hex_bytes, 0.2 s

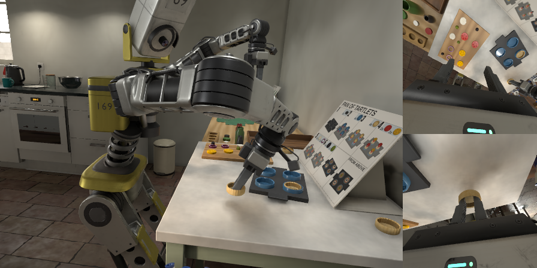R 115 302 634, -43 90 12, -27 0 -96, 19. L 211 50 1037, 0 100 0, 25 0 -97, 70. Base. Camera 362, 1 25 97, 100 -5 0

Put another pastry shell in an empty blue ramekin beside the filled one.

90D638770800800800CC08008008008008008005DA800800800
